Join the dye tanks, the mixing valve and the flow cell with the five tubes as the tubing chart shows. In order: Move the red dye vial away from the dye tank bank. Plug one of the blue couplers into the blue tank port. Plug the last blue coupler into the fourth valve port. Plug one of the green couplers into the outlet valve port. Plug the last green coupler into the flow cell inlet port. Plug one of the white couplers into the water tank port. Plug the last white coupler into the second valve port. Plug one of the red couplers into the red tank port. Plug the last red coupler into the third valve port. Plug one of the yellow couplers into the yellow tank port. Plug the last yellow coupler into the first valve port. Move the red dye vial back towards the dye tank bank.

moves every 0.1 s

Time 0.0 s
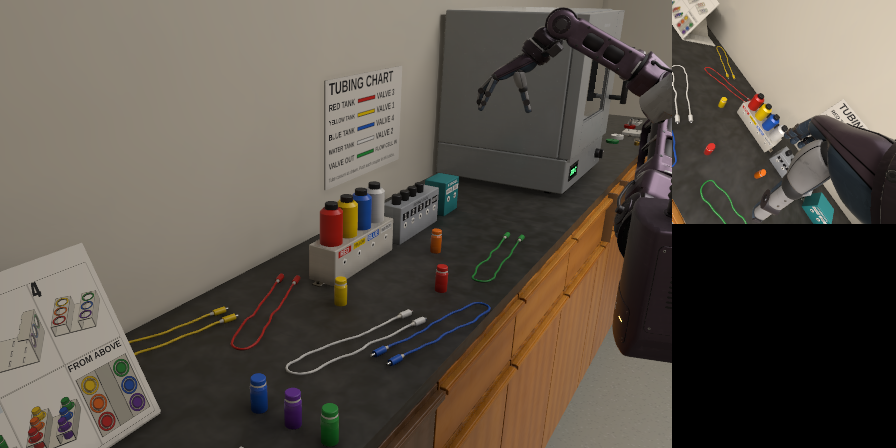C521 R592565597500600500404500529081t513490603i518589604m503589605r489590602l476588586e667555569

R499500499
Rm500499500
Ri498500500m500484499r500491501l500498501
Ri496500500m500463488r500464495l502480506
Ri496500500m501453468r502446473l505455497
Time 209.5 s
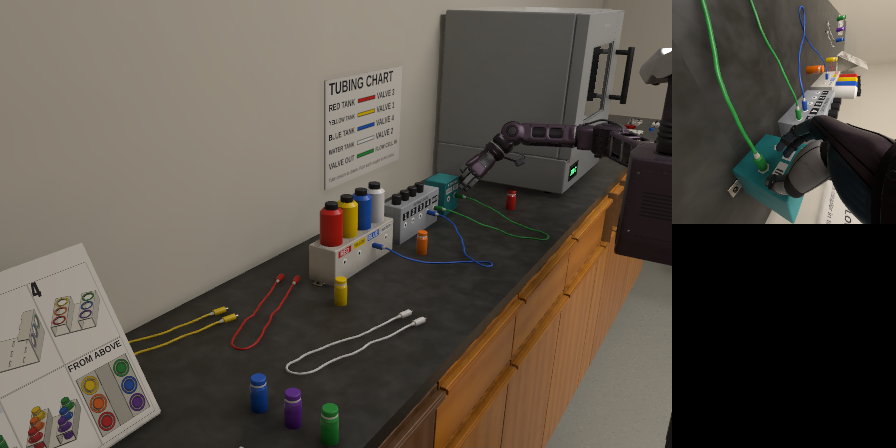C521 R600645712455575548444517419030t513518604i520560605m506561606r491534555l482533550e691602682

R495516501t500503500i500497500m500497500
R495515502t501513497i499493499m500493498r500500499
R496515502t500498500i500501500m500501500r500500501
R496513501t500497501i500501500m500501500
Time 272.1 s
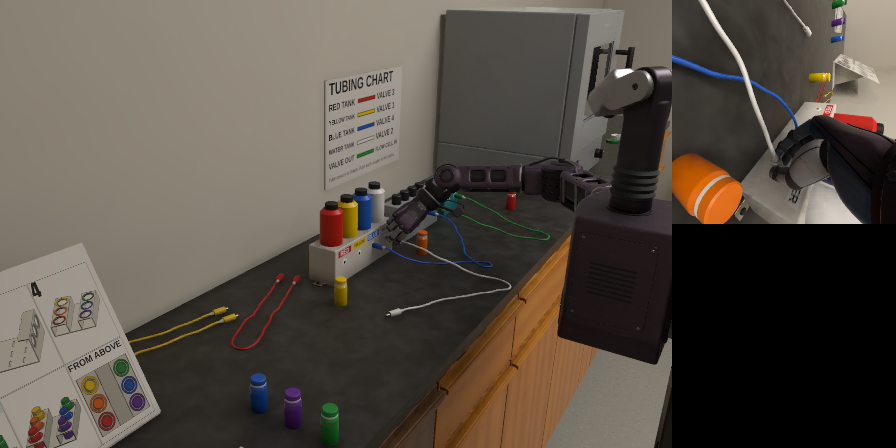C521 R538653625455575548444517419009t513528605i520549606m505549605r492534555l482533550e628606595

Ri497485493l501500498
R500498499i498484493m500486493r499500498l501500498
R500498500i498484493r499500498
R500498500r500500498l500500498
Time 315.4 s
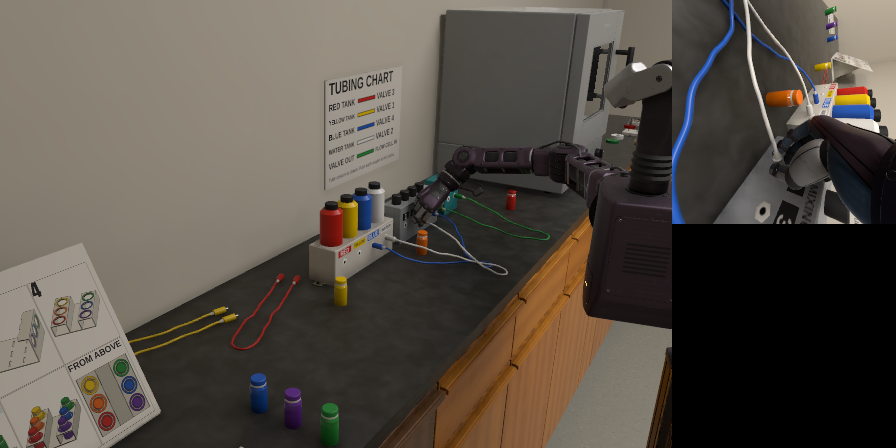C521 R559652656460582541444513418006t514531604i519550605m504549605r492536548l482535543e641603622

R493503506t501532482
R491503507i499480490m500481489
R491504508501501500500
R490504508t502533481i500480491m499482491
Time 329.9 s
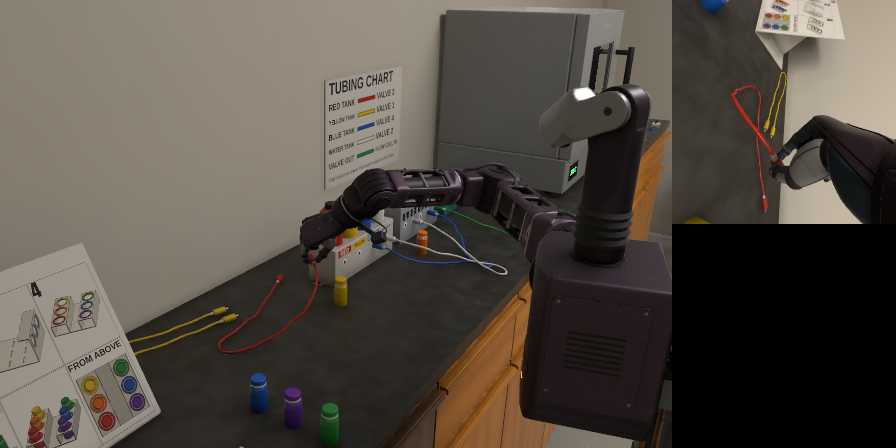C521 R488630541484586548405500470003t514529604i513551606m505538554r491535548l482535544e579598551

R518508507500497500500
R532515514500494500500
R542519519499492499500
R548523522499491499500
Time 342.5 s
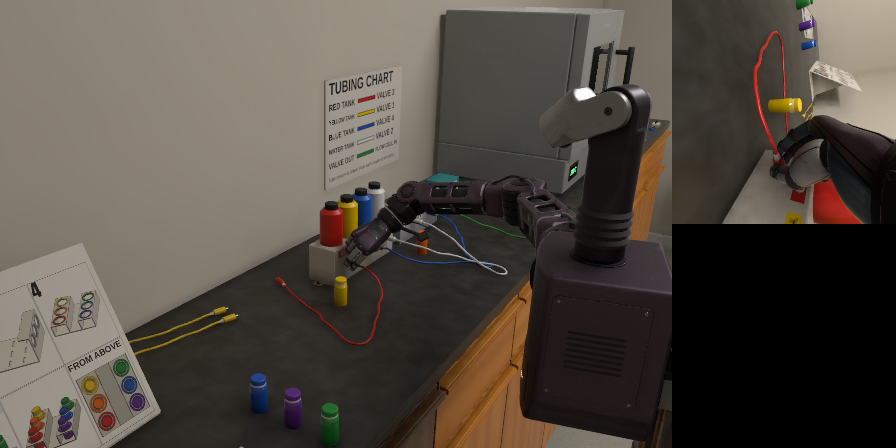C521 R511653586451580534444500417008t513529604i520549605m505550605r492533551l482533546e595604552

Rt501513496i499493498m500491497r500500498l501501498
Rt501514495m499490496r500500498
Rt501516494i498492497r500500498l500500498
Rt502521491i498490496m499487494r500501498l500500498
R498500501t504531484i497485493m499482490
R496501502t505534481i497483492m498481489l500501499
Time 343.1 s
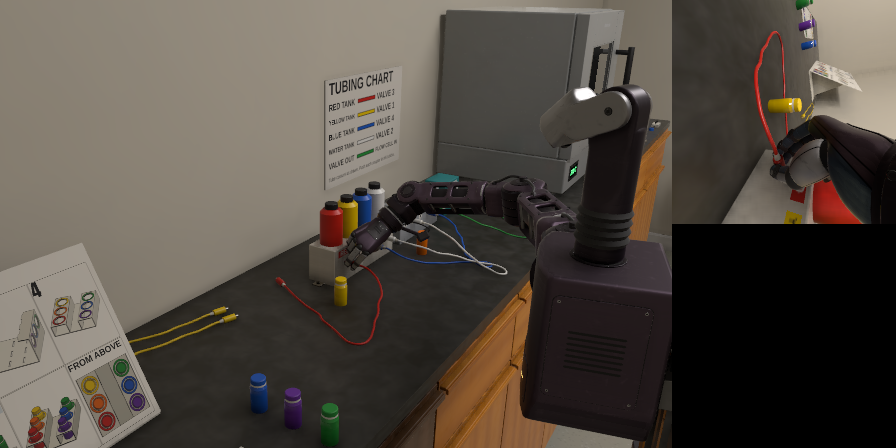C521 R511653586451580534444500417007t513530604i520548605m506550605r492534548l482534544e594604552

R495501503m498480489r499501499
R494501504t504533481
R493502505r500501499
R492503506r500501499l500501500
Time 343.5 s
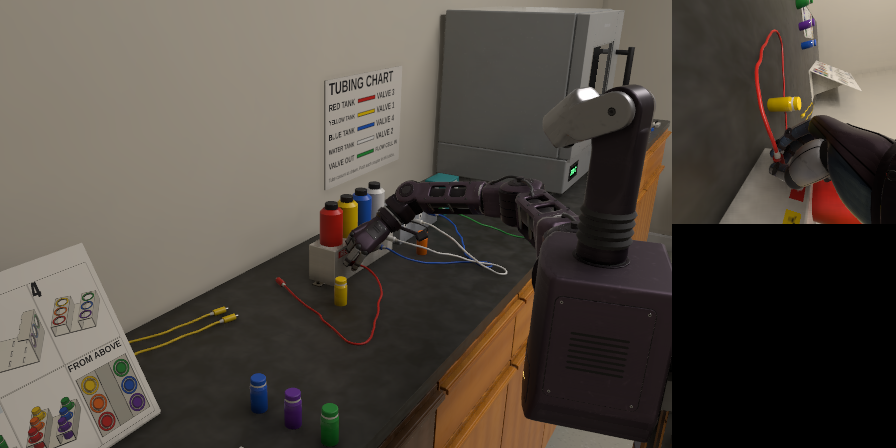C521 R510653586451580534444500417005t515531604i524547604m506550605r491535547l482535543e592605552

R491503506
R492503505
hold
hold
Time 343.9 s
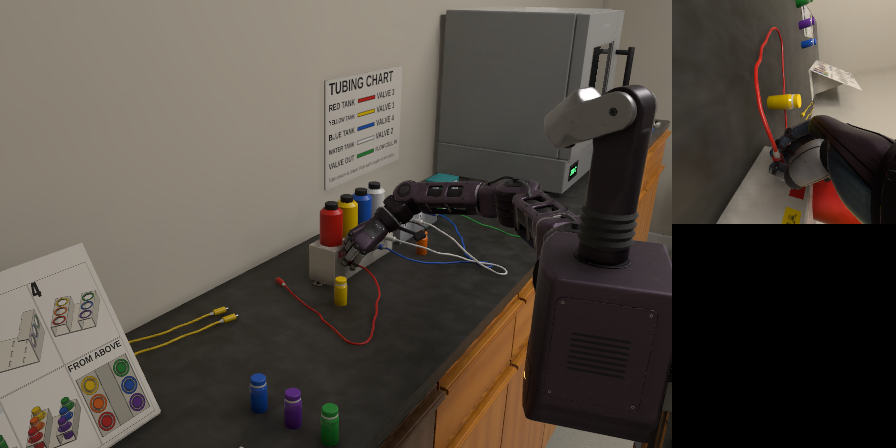C521 R509653587451580534444500417005t516531604i524547604m506550605r492536547l482535543e590605552

R494503504
R494504504
R494503505i492484492
hold
Ri493486493m498481490
R494502504
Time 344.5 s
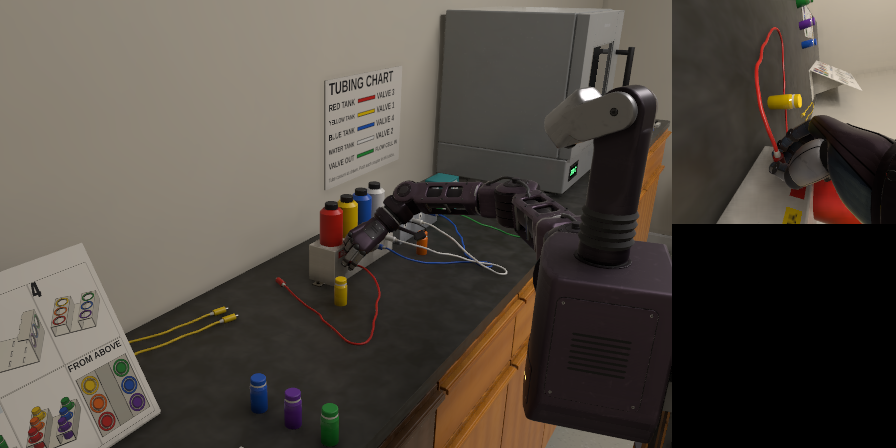C521 R509653587451580534444500417005t516532603i521548605m506550605r492536547l482535543e590605552

R497501502
R499499499
R501498498t503532481i498483492
R502497498
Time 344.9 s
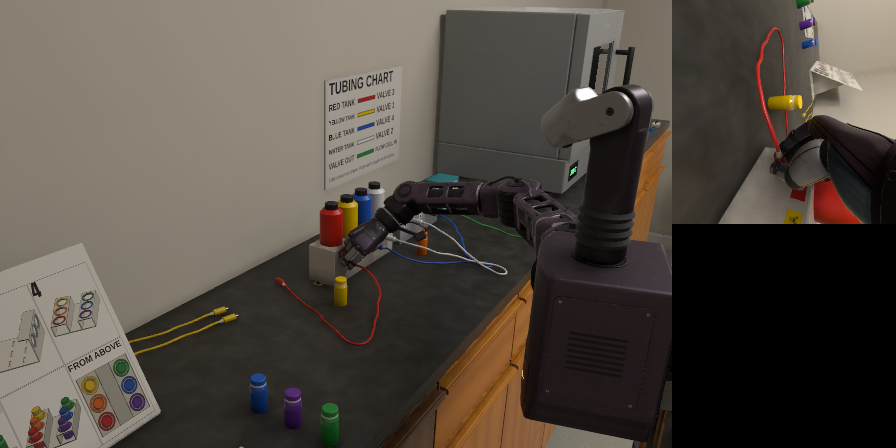C521 R509653587451580534444501417005t515532603i517549605m504550605r492536547l482535543e592605552

R502497498
R502498498
hold
hold
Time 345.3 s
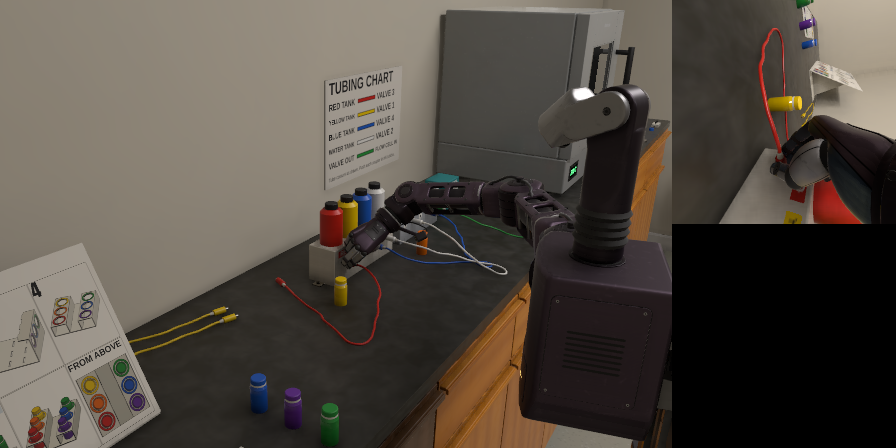C521 R510653586451580534444501417005t514532603i514549605m503550605r492536547l482535543e593605552

R502498499t502526487i502485494m501486494
R501498500t501509497i501495499m501495499
Rt500499500i499501500m500501500
Rt500497500i498503500m499503500
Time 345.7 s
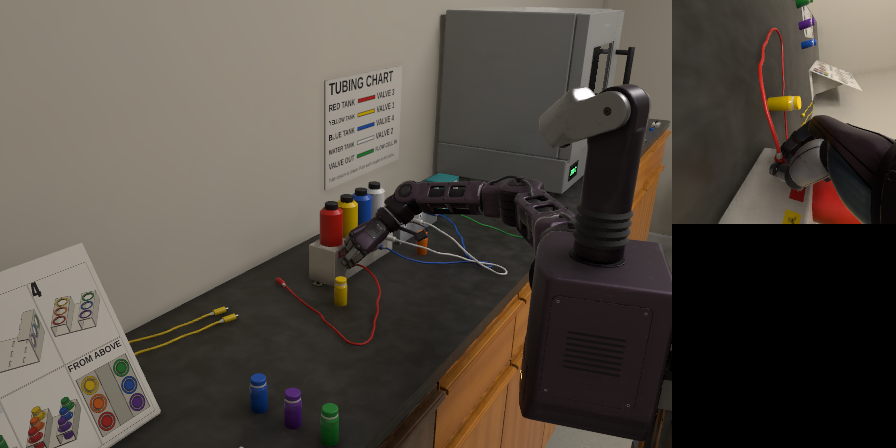C521 R510653586451580534444500417008t514530604i515551605m504551606r492536547l482535543e593605552

Rt500496499i498504499m499504499
R501498498t499488500i501511500m500510500r500500503l500498502
R503490496i503511500m501508500r500499503l500499502
R505481495t499492501i504505500m501505500r500498506l500499504
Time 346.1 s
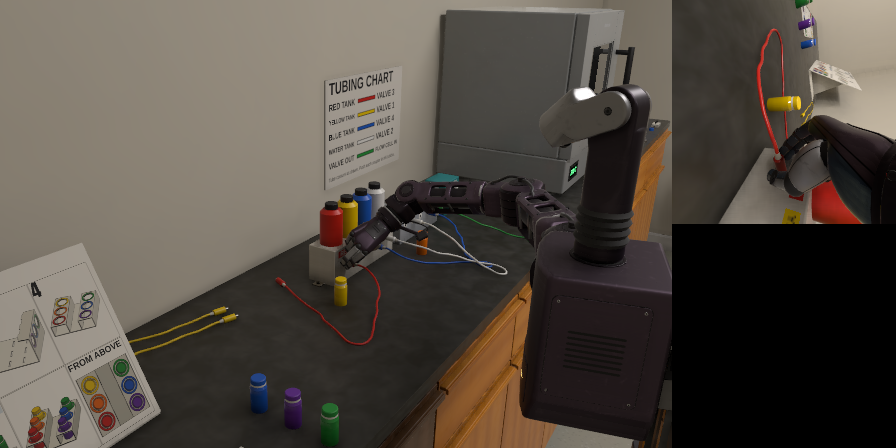C521 R510652586451580534443500418027t514521604i515560605m504560605r492535549l481534544e594604552

R507477495m501501500r500500504l500499502
R506479495i503498500m501500500r500500503l501498503
R504486496r500500502l501499503
Rr500500502l501500503
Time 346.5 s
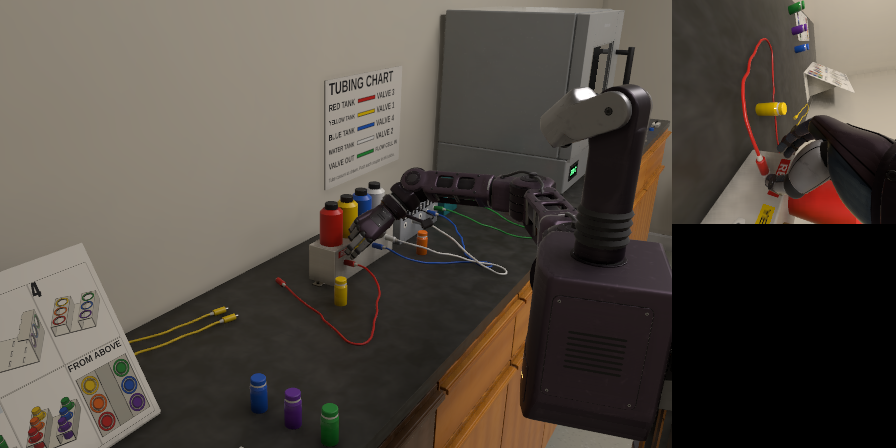C521 R513644585451580534443500418030t513518604i519560605m505561605r492534553l482532548e598602551

Ri501500500
Rr500500501
hold
Rt499499500i500502500m500499500
Rt499493501i499509502m499493497
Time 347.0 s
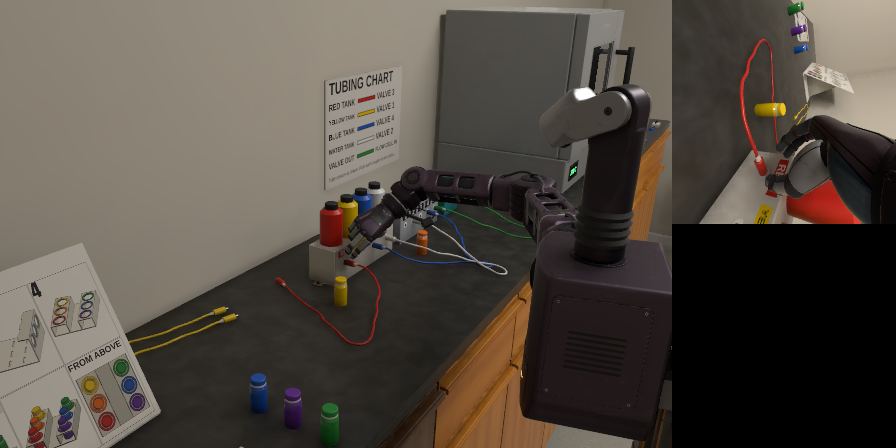C521 R513644585451580534443500418031t513517604i520561605m505560605r492534555l482533550e598602551

Rt499483501i496519501m499482483
Rt500476499i496524499m500477467
Rt501478498i495519497m501484463r500499501
Ri496511498
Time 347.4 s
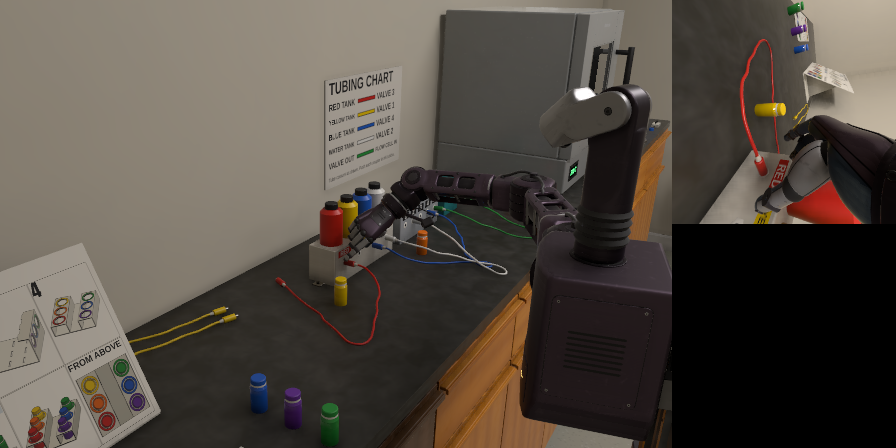C521 R512644585451580534443500418057t513493604i515587605m505537569r492534555l482533550e598602551

Rt500494499m501498491
Rm500500497
Rm500500498
R500497493500501500500t500511501i500489501
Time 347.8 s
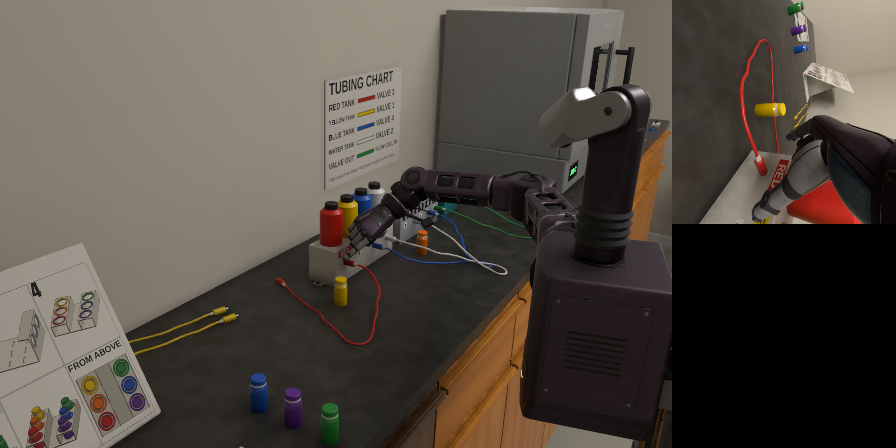C521 R512644585451580534443500418060t513490603i513588604m505536563r492533556l482533550e598602551

R501494482500504500500t500511501i500488501
R499489467499507499500t500514501i500488501
R496485455499509499500t500512500i500489500
R486483452498511499500t500512500i500488500
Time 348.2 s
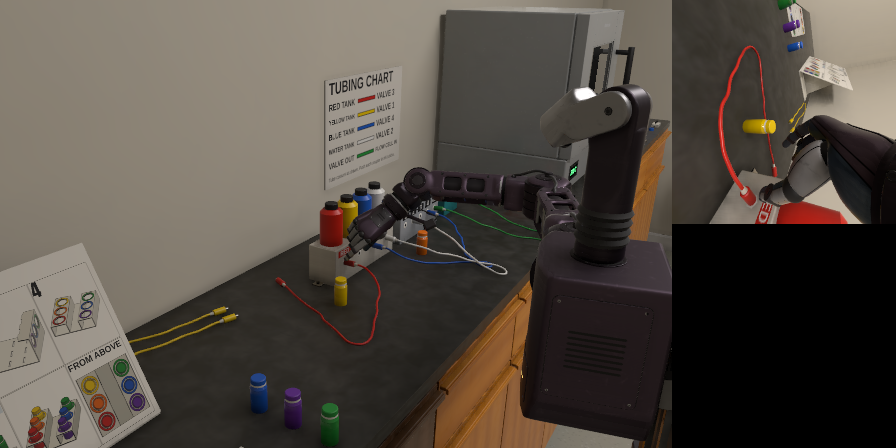C521 R512640572456581538436501424035t513506605i513571606m505536562r492533556l482533550e605602551

R473484456498513498500t500512500i500490500
R460487474497514498500t500510500i500489500
R451492497497514498500t500509500i500495500
R449496516497513498500t500503500i500494500
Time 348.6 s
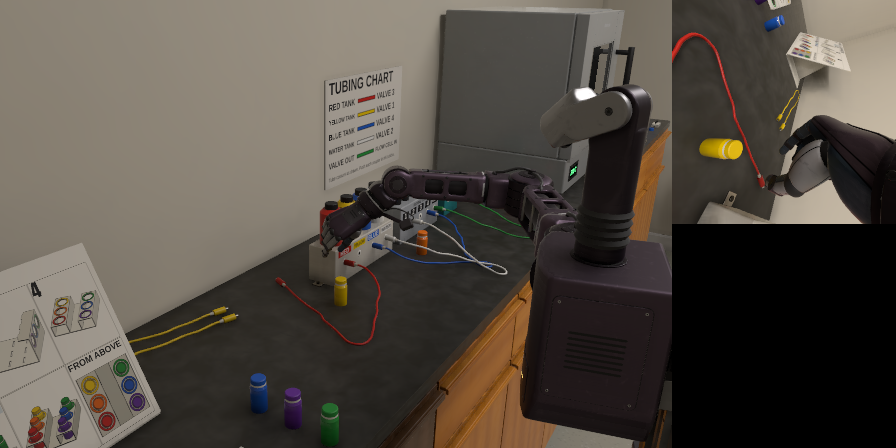C521 R496636565465584542423500437017t513518605i513560606m505536562r492533556l482533550e596601552

R449499526498513499500t501507498i501489497m500500499r500500499
R452505529498513499500t500502500i500498500m500501500
R454514529498513499500t501512497i501489497m500500499l500500499
R460524526498513499500t499498501i499503501m500500501l500499500
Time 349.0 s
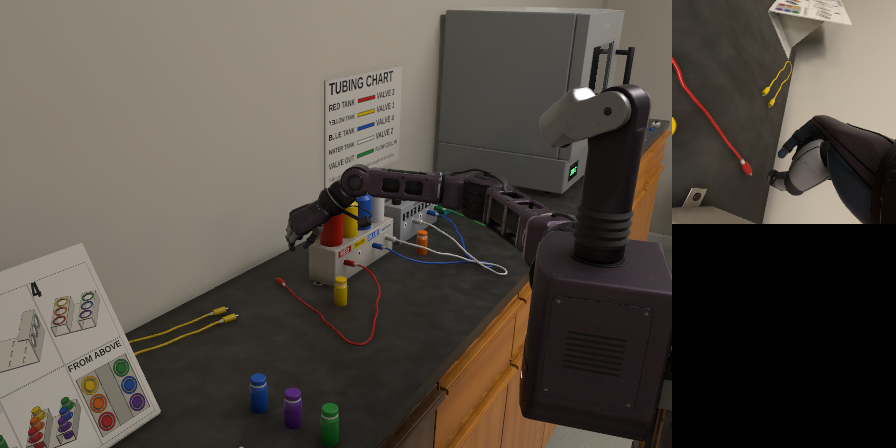C521 R478639577474586544413500450006t513526603i514552604m505537562r492533555l482533549e573601550

R467533522498513499500t499498501i499504501l500500501e453503485
R476535516499511499500t499495501r500500501l500500501e462503485
R485529511500509500500e473508488
R493520506i500501500
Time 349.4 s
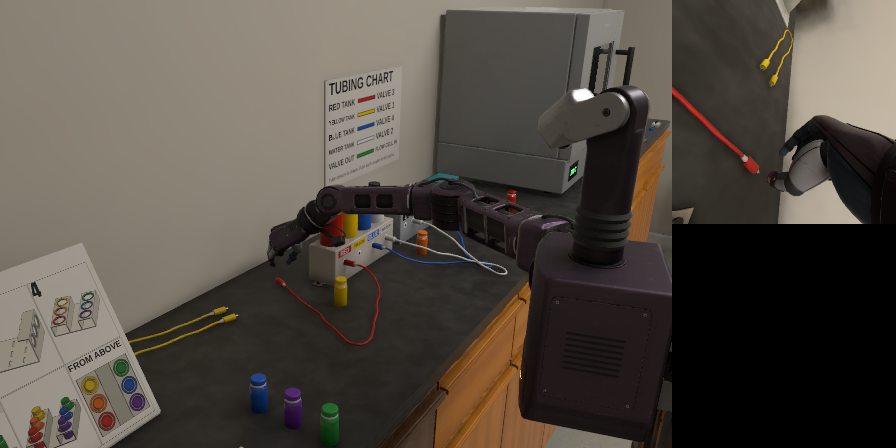C521 R469652583481587545407500462013t513521604i513558606m505536563r492533556l482533550e557603545

R498509503
R500502500500501500500
hold
hold
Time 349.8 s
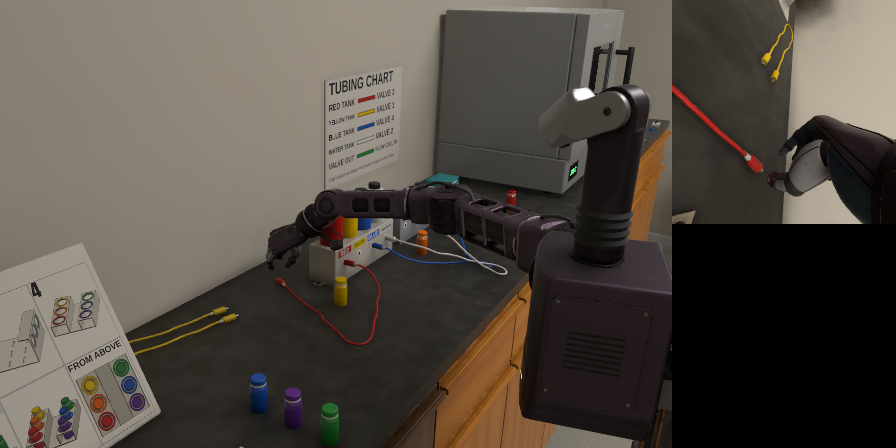C521 R469653584482587545407500464013t513521604i513558606m505536563r492533556l482533550e556605544

R502508498501501500500
R503517497501502500500
R504521497
R503519498
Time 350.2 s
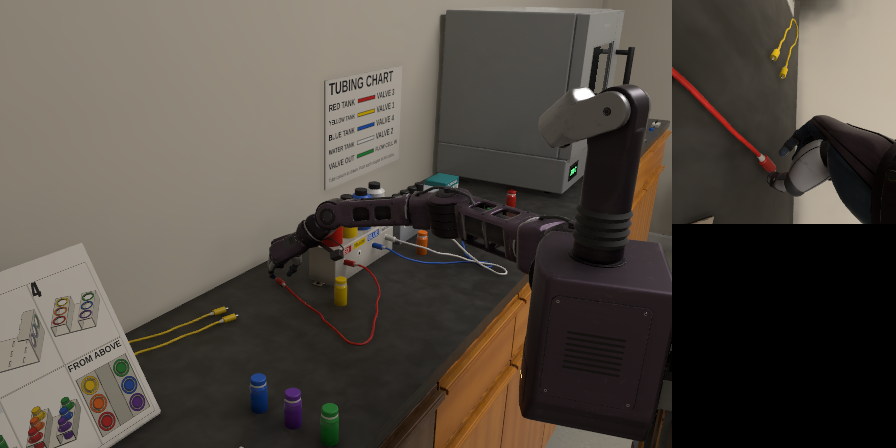C521 R469659583483587546406500465013t513521604i513558606m505536563r492533556l482533550e556607544

R502516498
R501512498
R501507498
hold
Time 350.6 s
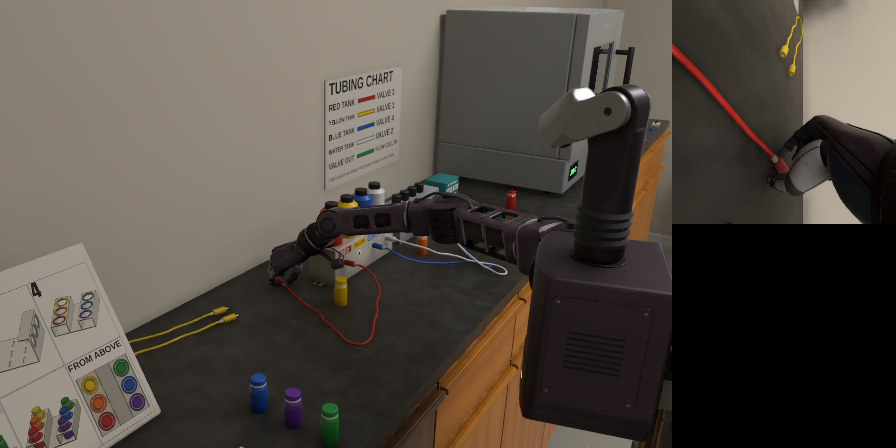C521 R469663583482587547406500465013t512521604i513557605m505536563r492533556l482533550e556610543

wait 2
Rt500504500i500495500
hold
Rt501504500i501494500
R501503499t501504500i501493499
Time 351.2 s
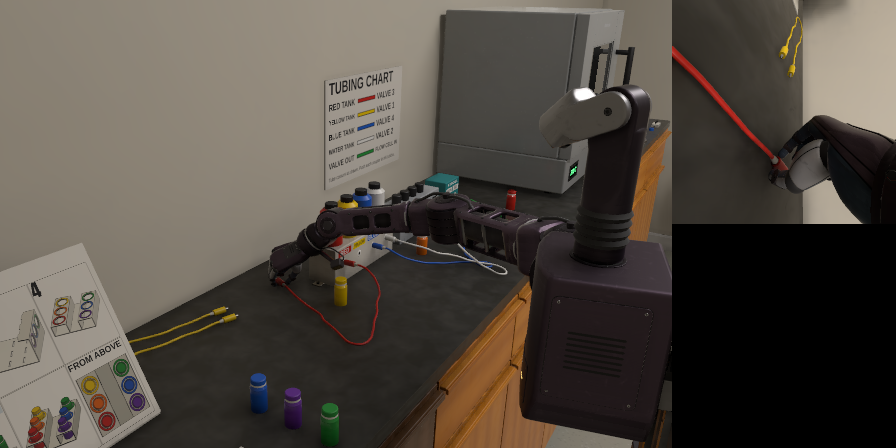C521 R469663583482587546406499465008t512525604i512556606m505536563r492533556l482533550e556610543

R501502500i501492499
R502501500t500503500
R502495499t500504500i501493499
R501487499t500501500i500498499
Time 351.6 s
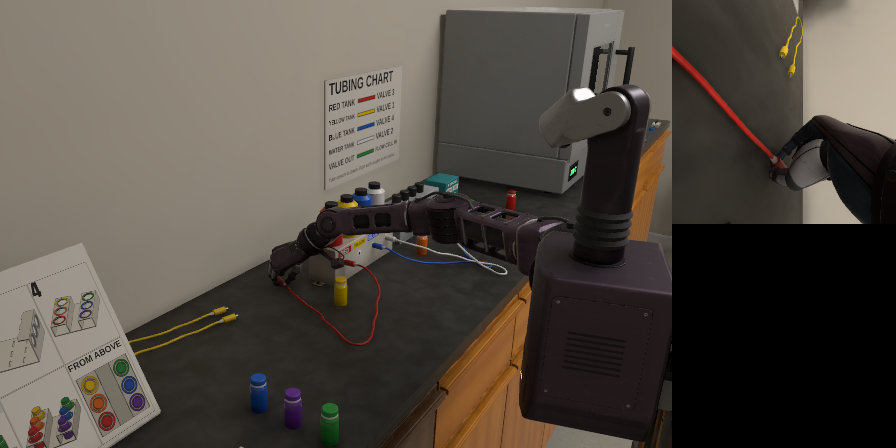C521 R469662583483587546406500465004t512527605i513551606m505536563r492533556l482533550e556610543

R503476493500499500500t501505498i501494498m500500499r500500499l500500499
R508468481500496500500t501509497i501492497m500500497r500500497l500500498e518477511
R514464468500492500500t501507498i501493498l501500498
R519465460500489499500t500507498i501493498m500500497l501500498
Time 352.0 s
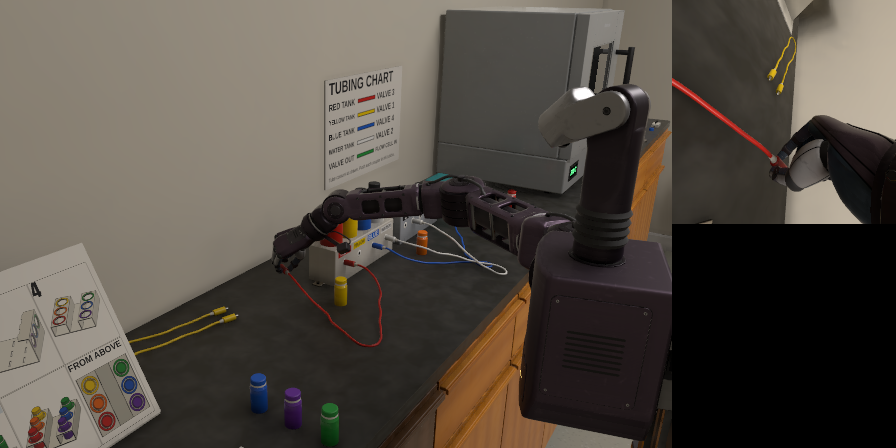C521 R473651575480587545409500459003t513528604i513550605m505537560r492533553l482533549e563602547

R524467457499488499500t500508498i501491498m500500497r500500498l501500498
R527468458499488499500t501510497i502490497r500500498
R532467461499488500500t501511496i502489496m500500497r500500498l500500498
R535466466499488499500t501513496i502487495r500500498l500500498
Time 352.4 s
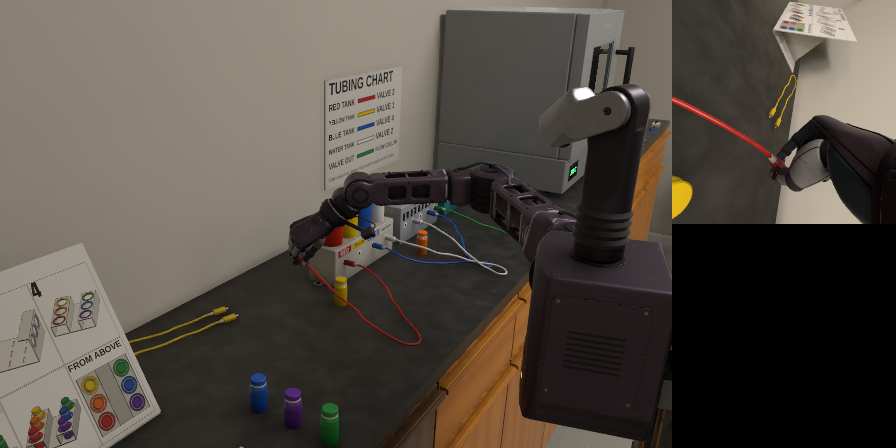C521 R481640561474587542415500447003t513528604i514549605m505537557r492533551l483533547e577597551

R539466471499488499500t502514495i502486495m500500497r500500498
R541467476499489499500r500500498l500500498
R537472482499491499500m500500498r500501498
R530478488499493499500m500501498l500501498
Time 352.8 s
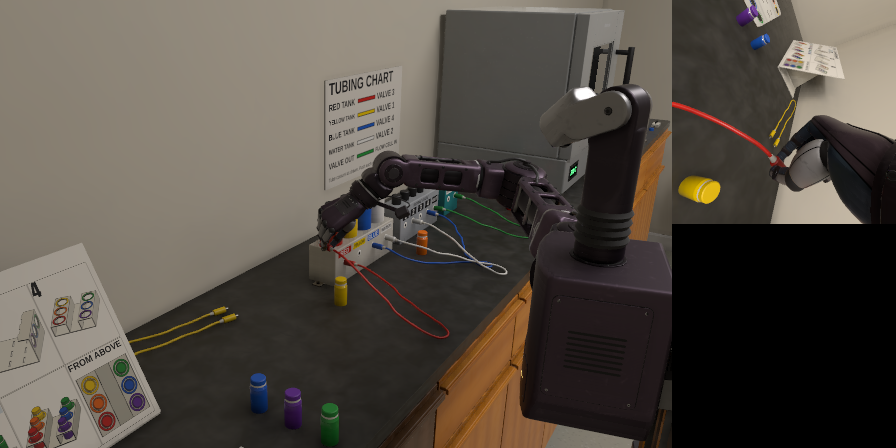C521 R497627551468587537424500435002t513529604i513549606m506537554r492534549l482533544e591596552

R519487493500495499500
R509494496
R502498498t501511496i502488495r500501499l500501499
R500499499499500500500t500507498i501493497
